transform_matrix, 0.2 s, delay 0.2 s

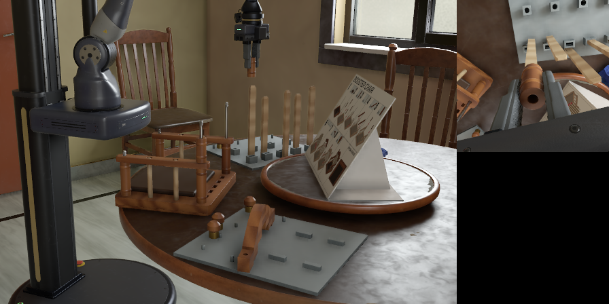R 520 161 315, 0 0 -100, 38 93 0, 24. Base. Camera 1131 -1525 535, -36 89 -27, 93 38 1
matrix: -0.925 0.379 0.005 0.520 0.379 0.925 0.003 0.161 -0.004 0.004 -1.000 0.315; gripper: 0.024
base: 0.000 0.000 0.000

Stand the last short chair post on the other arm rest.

matrix: -0.925 0.379 0.004 0.525 0.379 0.925 -0.002 0.061 -0.005 0.000 -1.000 0.338; gripper: 0.001
